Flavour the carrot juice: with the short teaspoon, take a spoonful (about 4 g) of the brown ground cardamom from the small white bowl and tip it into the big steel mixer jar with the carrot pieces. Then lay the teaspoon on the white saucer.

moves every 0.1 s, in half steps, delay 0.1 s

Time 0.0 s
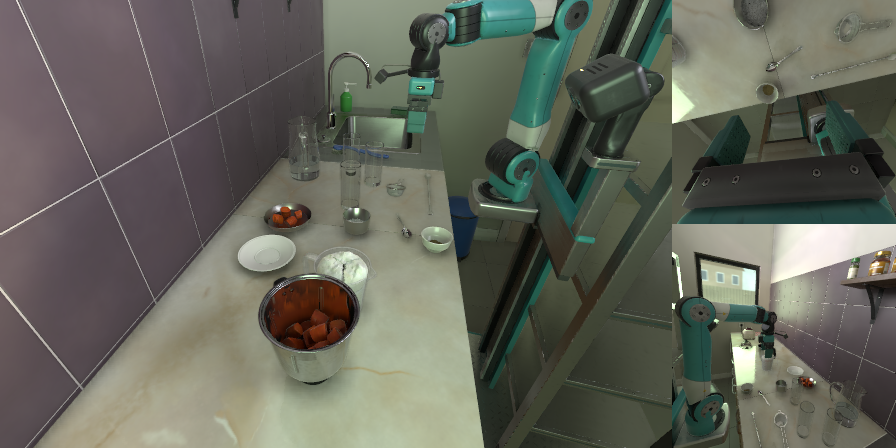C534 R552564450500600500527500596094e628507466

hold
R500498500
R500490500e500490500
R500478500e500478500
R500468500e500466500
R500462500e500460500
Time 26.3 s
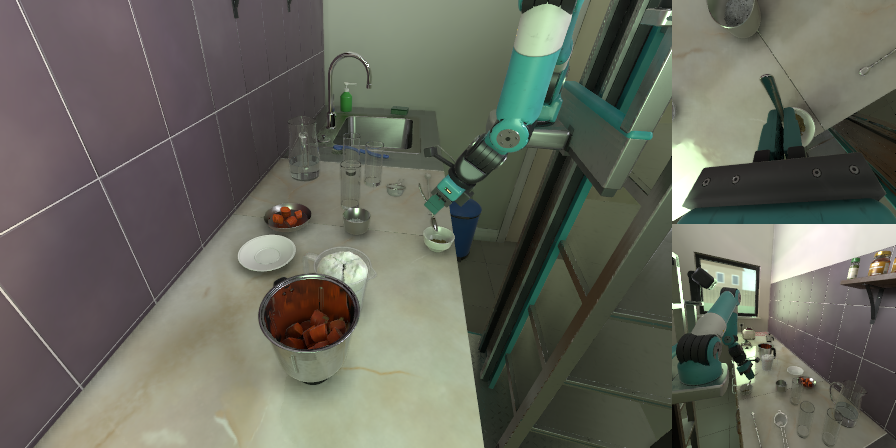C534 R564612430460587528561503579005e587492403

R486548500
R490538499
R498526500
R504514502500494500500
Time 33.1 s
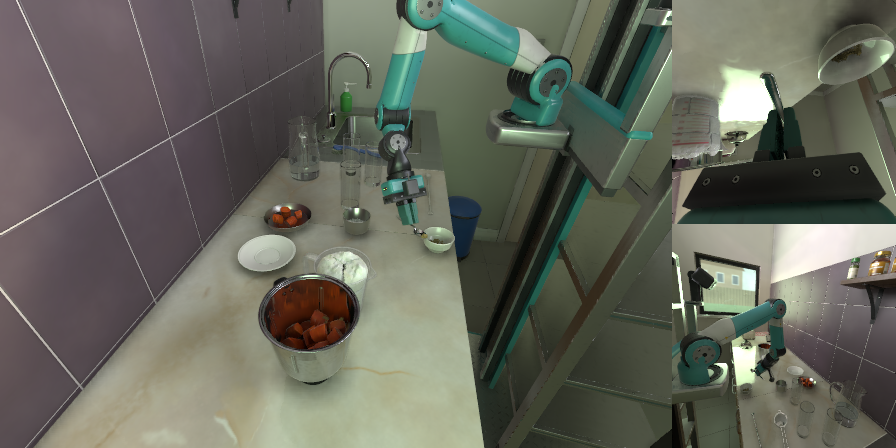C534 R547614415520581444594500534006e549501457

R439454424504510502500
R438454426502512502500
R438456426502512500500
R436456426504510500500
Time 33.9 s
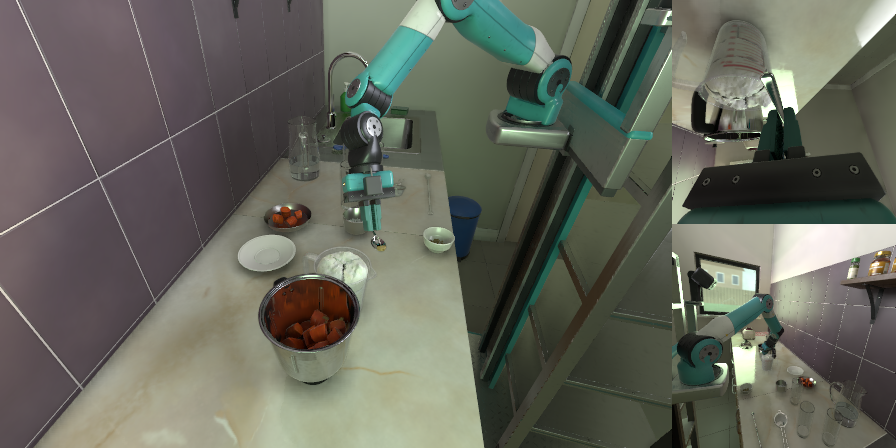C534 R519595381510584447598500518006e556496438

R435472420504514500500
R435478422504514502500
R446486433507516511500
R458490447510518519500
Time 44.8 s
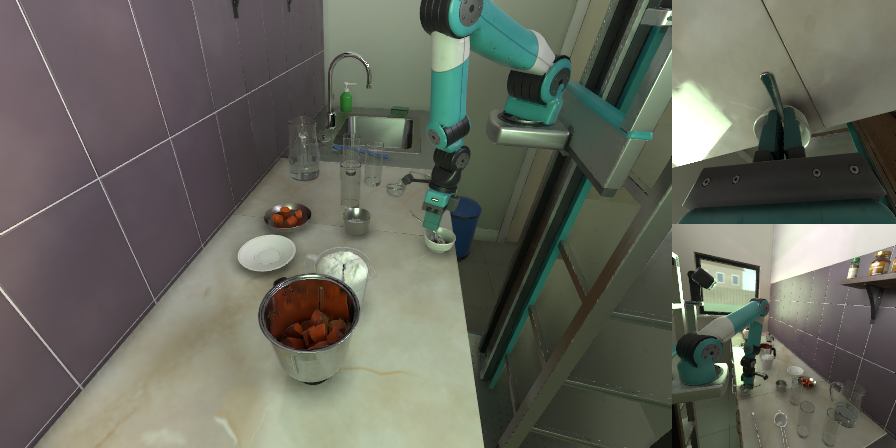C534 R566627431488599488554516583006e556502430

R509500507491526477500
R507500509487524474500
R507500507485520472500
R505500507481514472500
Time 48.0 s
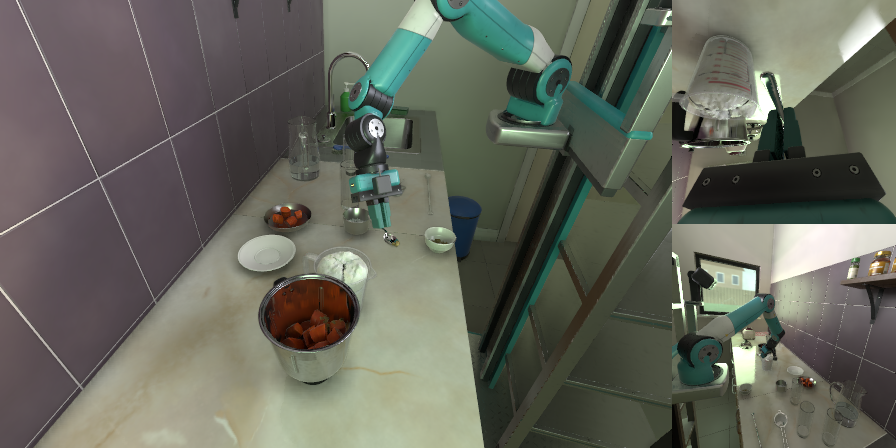C534 R525598388517584449595500531006e555496439

R433468421504520500500
R431474419504522500500
R435478422504522502500
R444484431505522509500
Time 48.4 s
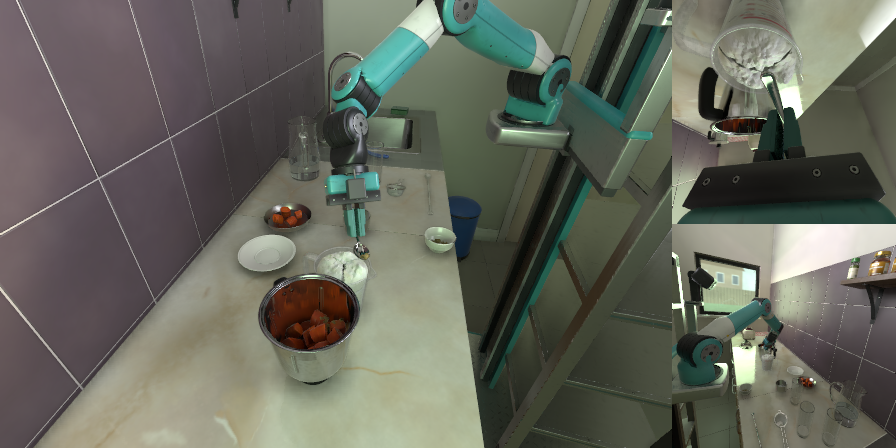C534 R510590370508586450599500516006e555503431

R458490447508522517500
R479496471513518526500
R495496489516514532500
R504496498518510534500
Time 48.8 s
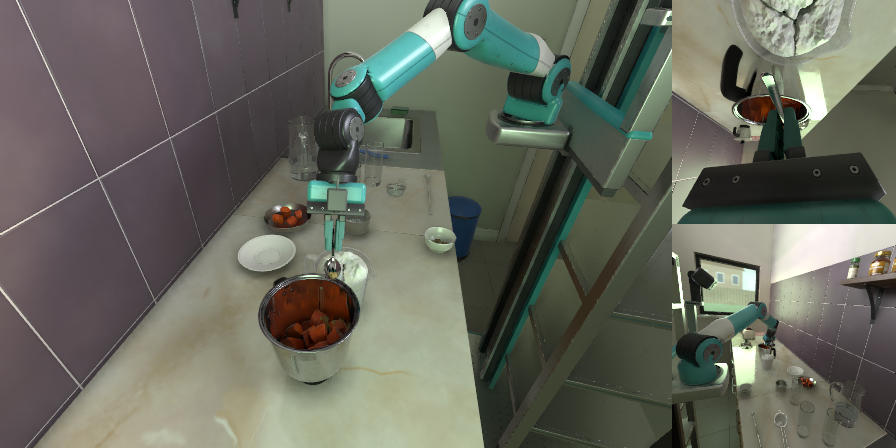C534 R501588359494588454600508502006e558506423

R504496502520508533500
R504498502520506531500
R506498501522506533500
R506498499524506533500
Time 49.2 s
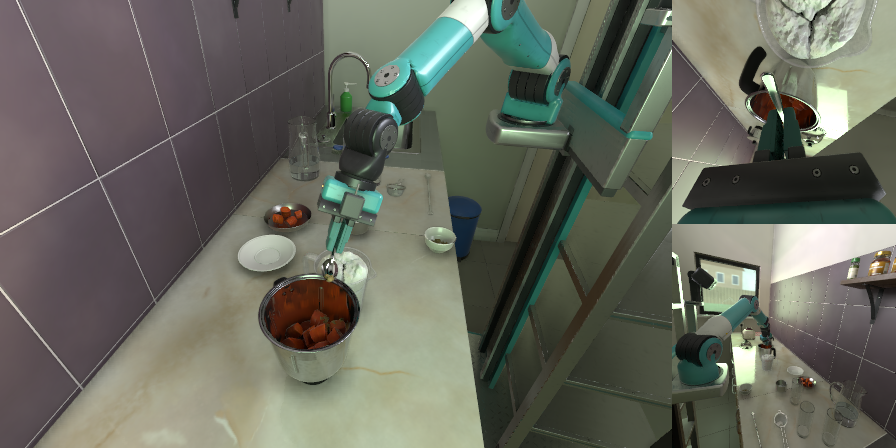C534 R502587358467589469594534497006e568499416

R504496498522504531500
R504498498525502529500
R504498497527502529500
R502498496527502529500
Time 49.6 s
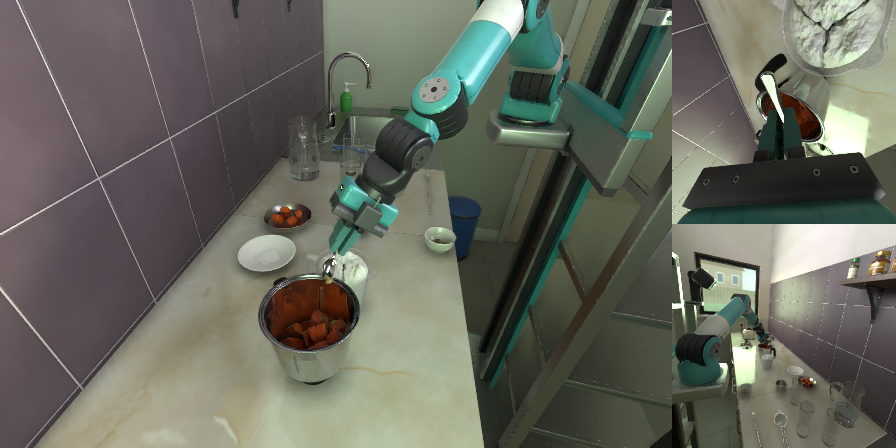C534 R503586357448584483585553501006e576499407

R504498497527500527500
R503498494527500525500
R501498494527498525500
R501498494529496524500
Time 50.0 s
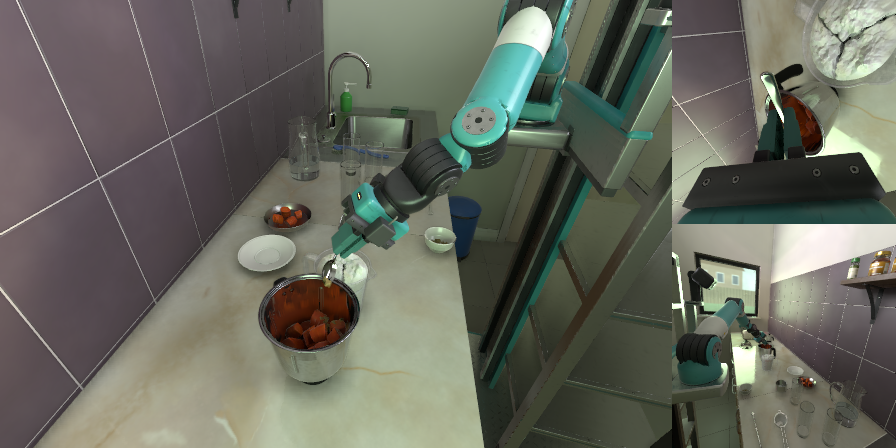C534 R503585356430571501570570515006e582506399

R503498494530496522500
R501498492532494522500
R499498492532494522500
R499498492532492520500
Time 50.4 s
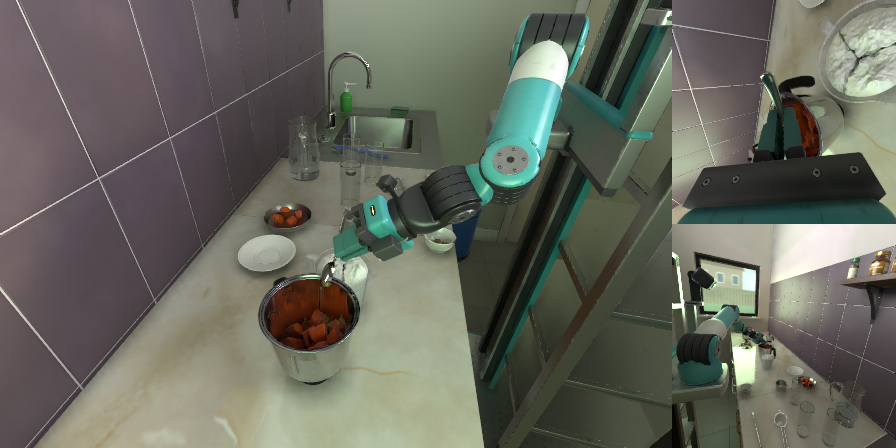C534 R503585354418556513557575534006e586517392

R499498492532490516500
R497498492533488514500
R495500489533488514500
R495500489531488512500
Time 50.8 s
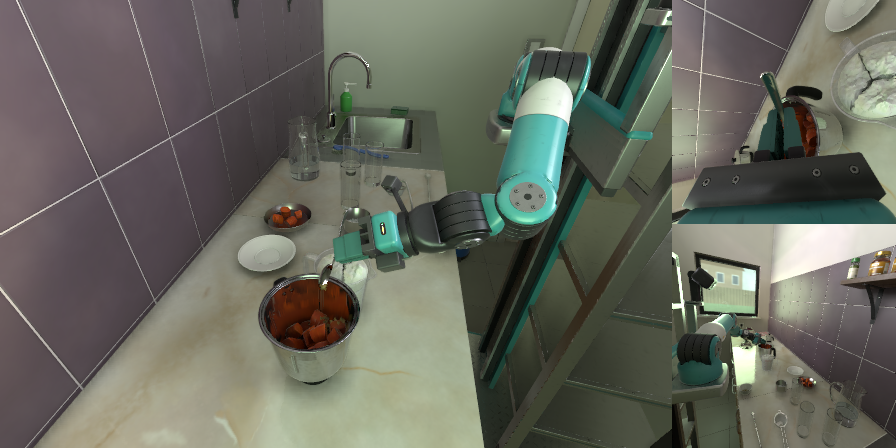C534 R503584353411541518544570556006e588528388

R495500491529488510500
R495498493527486507500
R495500493524488505500
R498500498512494501500
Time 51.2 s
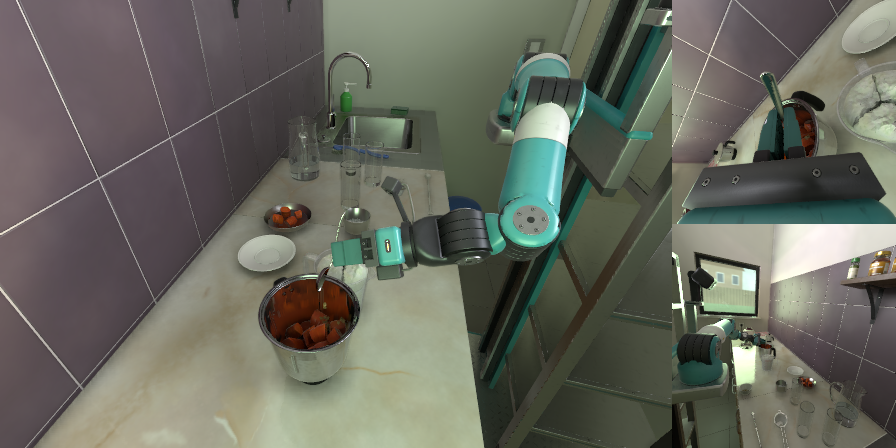C534 R502584350406530517533558575006e589536386

R500500498504498500500
R500498500
hold
hold
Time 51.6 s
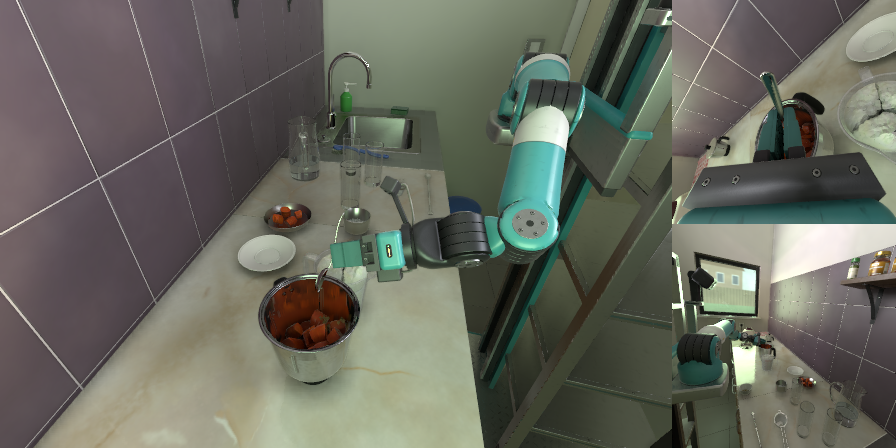C534 R502584350406528517530554579006e590537386

hold
hold
R502494504500496496500
R505486513499492490500
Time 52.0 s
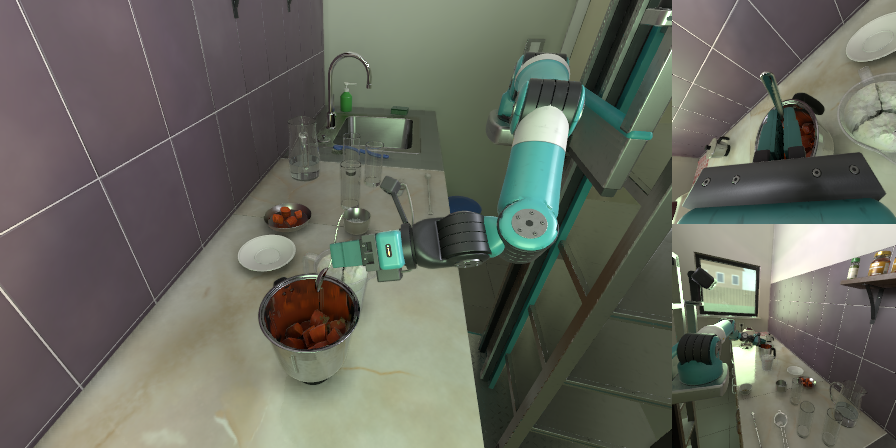C534 R502584350406528517530554579006e589537386

R511478526500486482500
R516474536503480478500
R523476545505478474500
R530484550507476473500
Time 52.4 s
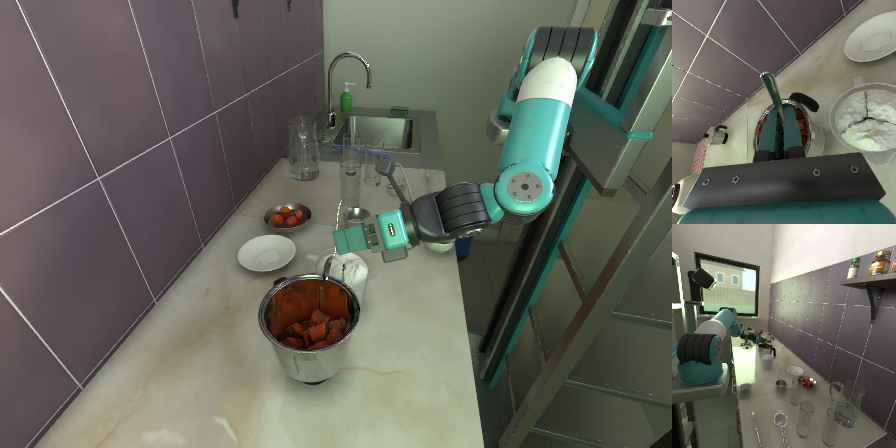C534 R504580355408539507527550582006e588516391

R538496555507474475500
R543508562507472477500
R548520568507472477500
R554528571509472479500
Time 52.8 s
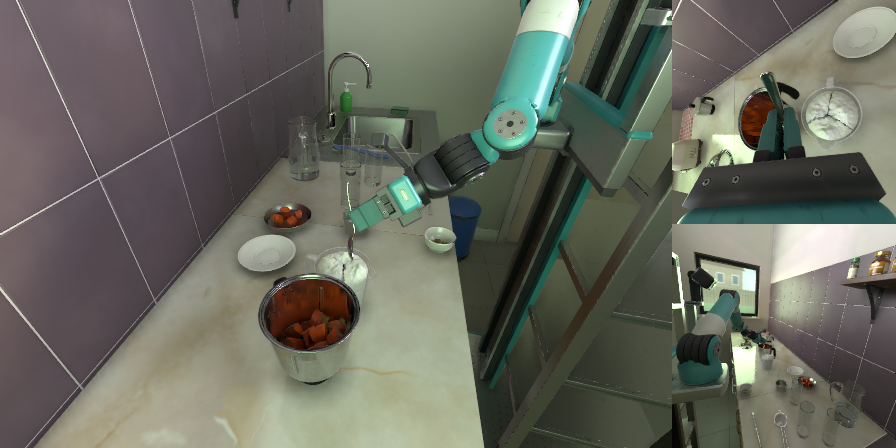C534 R512579367417555491518541589006e588493403

R558536571509470479500
R559544576507470479500
R559550576509470479500
R562552574511470477500
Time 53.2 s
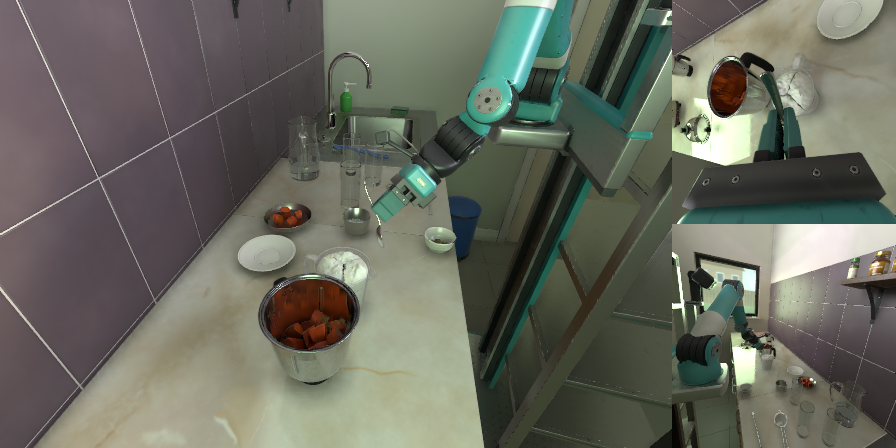C534 R523585381429567479506535593006e585482414

R560552570511472477500
R560552570513472477500
R559552566517472480500
R559550564519474480500
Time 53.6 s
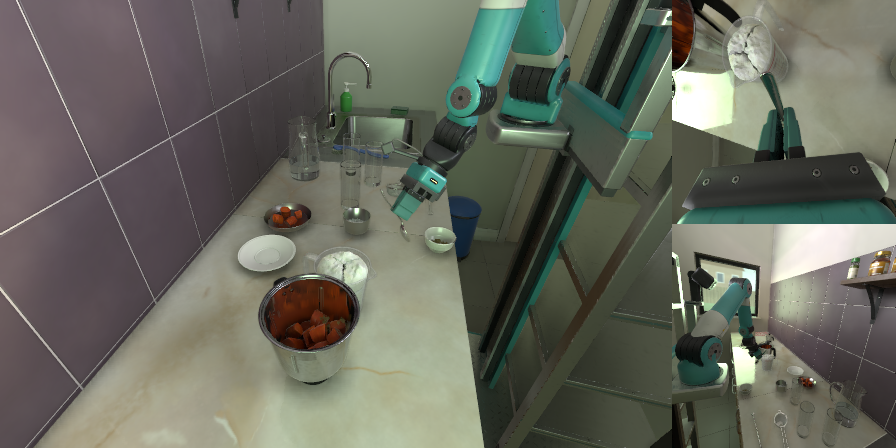C534 R538597399449581471488527595006e578481423

R561548562521474480500
R560542558522476483500
R558538553524478485500
R553532547524480487500
